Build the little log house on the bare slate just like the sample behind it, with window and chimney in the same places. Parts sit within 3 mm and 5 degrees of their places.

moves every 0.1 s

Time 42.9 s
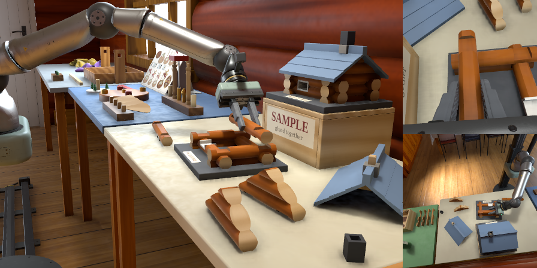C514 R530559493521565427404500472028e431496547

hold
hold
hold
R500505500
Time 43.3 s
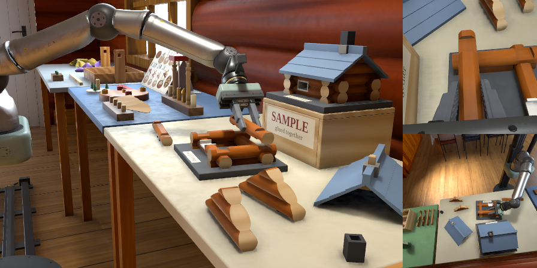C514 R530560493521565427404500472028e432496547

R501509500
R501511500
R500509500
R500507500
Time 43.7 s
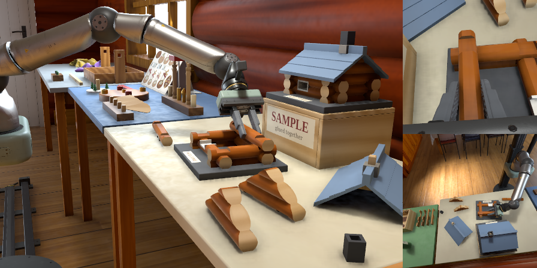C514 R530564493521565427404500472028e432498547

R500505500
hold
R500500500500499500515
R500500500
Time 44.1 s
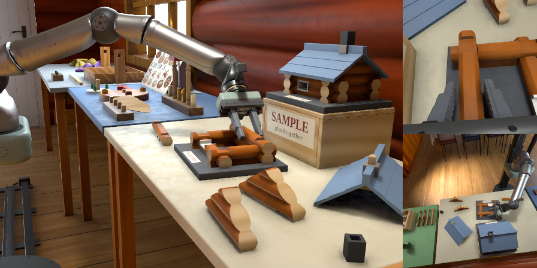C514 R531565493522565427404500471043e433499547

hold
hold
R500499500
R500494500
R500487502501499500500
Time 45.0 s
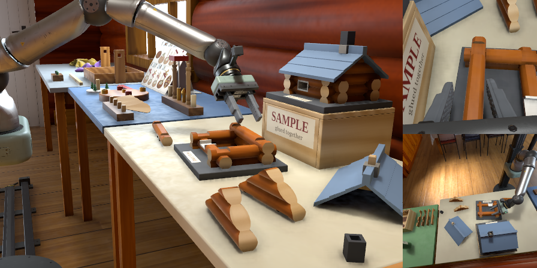C514 R530554502535566434412499452043e425484550

R487489548502473500500
R484494547502472501508
R481496544501471501500
R480498542501471501500
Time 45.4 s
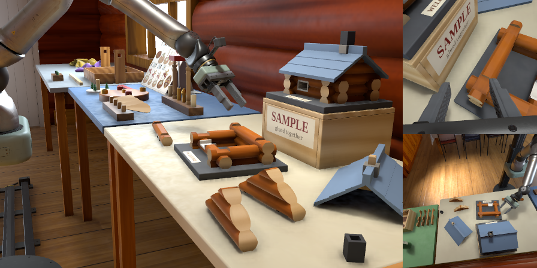C514 R523551523560567456441499420051e410466554

R479498539501471502500
R477499538501471502500
R476499536501471501500
R474500536501471501500
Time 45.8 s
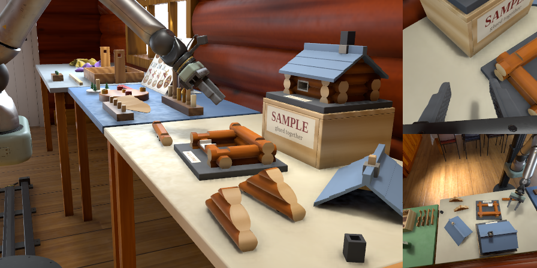C514 R513550540571569486482499402051e398456553

R472501535501471501500
R471501534500471501500e482489480
R470501534500471501500
R468501533501471500500
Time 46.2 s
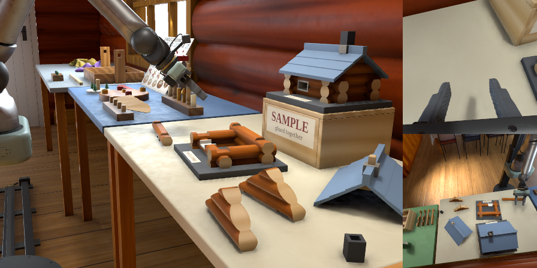C514 R500550556570570518526499403051e390451547

R466502534501471500500
R465502534501471499500
R463503534501471498500
R461504533502473498500
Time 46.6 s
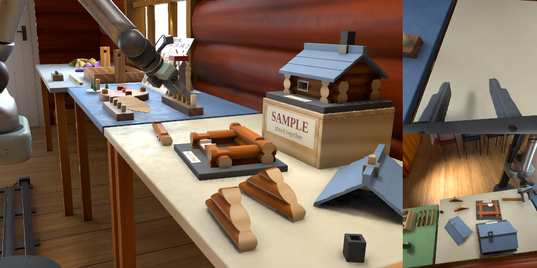C514 R485550570558568544561500421051e385448545

R463505532503476499500
R468508528503480499500
R478510518502486499500
R489509509501492499500
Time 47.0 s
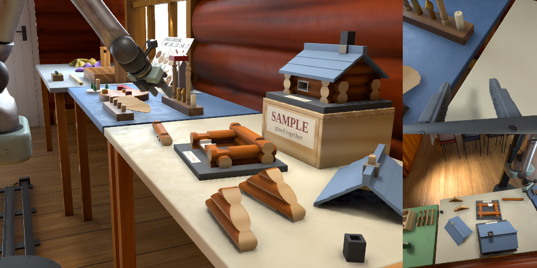C514 R469554583540565564585500447051e385448545

R496506503
hold
R501500500
hold
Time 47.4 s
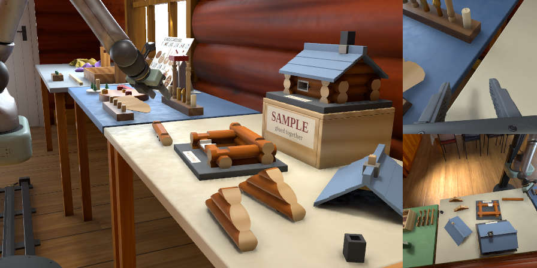C514 R468555584539565566586500449051e386449545

hold
hold
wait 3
B500496500
B500488500
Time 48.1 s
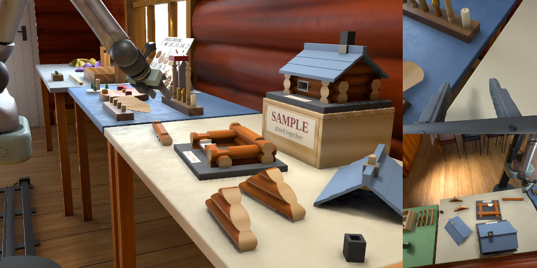C514 R468555583539565566586500449051e386449544

B500476500
B500465500
B500455501
R500501499 B500446501
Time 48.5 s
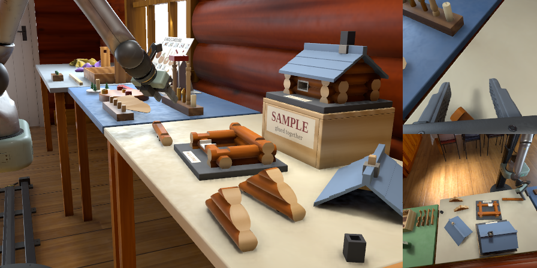C514 R474555571539565566586500449051e392449531

B500440500
B500438500
B499438501
B499439501
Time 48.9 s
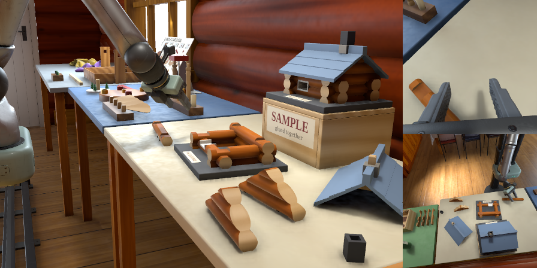C514 R484556546539565566586500449051e403449506

B500444500
B500451500
B500460500
B500470500
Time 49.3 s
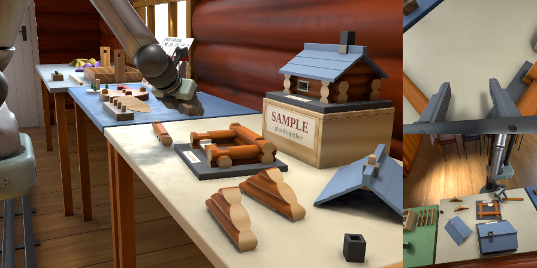C514 R494556524539565566586500449051e412449486

B500482500
hold
hold
hold
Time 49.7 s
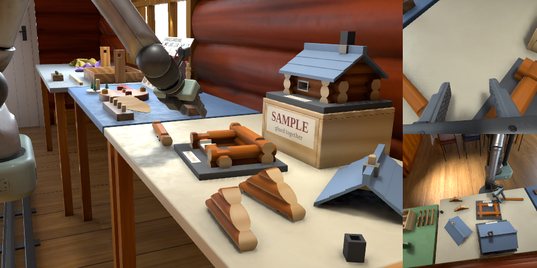C514 R495555521539565566586500449051e414449481

hold
hold
R496499505500498500500
R490497511500494500500
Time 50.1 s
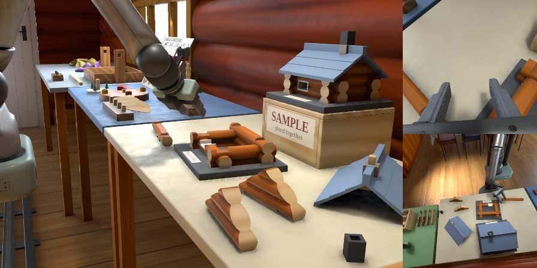C514 R495555522538565566587500450051e414449482

R482495520500489500500
R476494528500483500500
R471495533500477500500
R468497534500474500500
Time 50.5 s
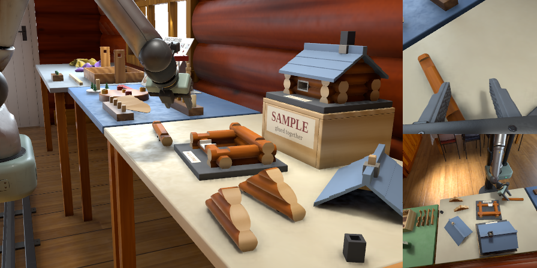C514 R483553535516565574598500479051e412448484

R468504534500473500500
R470511531500474500500
R478519522500478501500
R485524513500482500500
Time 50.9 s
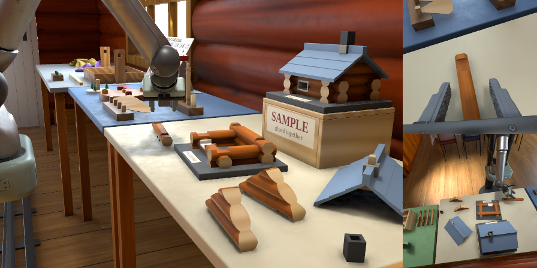C514 R471559547489565575599500515051e419452487

R493522506500488500500
R497515502500494500500
R499507500
R500502500500499500500
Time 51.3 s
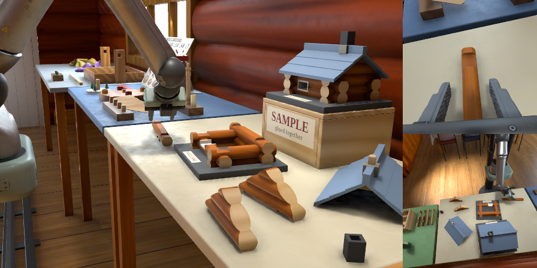C514 R470565548482565574597500524051e426456488

hold
R500500500
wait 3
R499500501
hold
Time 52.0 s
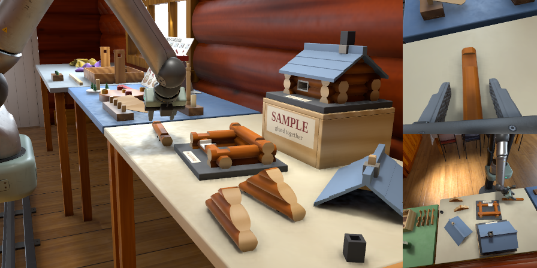C514 R470565548482565574597500524051e426456488

hold
hold
R501506500
R501513500
